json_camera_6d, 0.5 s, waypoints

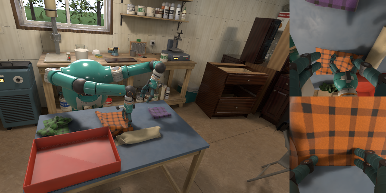R -125 167 1109, -14 85 51, -37 -52 77, 72, tips 0 -48 145, 12 41 146, -12 41 146. L 4 11 1124, -43 86 27, 42 46 -78, 67, tips 0 43 146, 12 -41 147, -12 -41 147. Base. Camera 689, 11 -88 -46
{"right": {"position": [-0.125, 0.167, 1.109], "rotation": [-0.920, 0.079, -0.384, -0.367, -0.518, 0.773], "gripper": 0.072, "thumb": [0.000, -0.048, 0.145], "index": [0.012, 0.041, 0.146], "middle": [-0.012, 0.041, 0.146]}, "left": {"position": [0.004, 0.011, 1.124], "rotation": [0.797, 0.223, 0.562, 0.422, 0.459, -0.782], "gripper": 0.067, "thumb": [0.000, 0.043, 0.146], "index": [0.012, -0.041, 0.147], "middle": [-0.012, -0.041, 0.147]}, "base": [0.000, 0.000, 0.000]}

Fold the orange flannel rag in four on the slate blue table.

{"right": {"position": [-0.126, 0.170, 1.112], "rotation": [-0.920, 0.075, -0.385, -0.371, -0.482, 0.794], "gripper": 0.068, "thumb": [0.000, -0.044, 0.146], "index": [0.012, 0.041, 0.146], "middle": [-0.012, 0.041, 0.146]}, "left": {"position": [0.004, 0.012, 1.124], "rotation": [0.797, 0.223, 0.562, 0.422, 0.459, -0.781], "gripper": 0.067, "thumb": [0.000, 0.043, 0.146], "index": [0.012, -0.042, 0.147], "middle": [-0.012, -0.041, 0.147]}, "base": [0.000, 0.000, 0.000]}
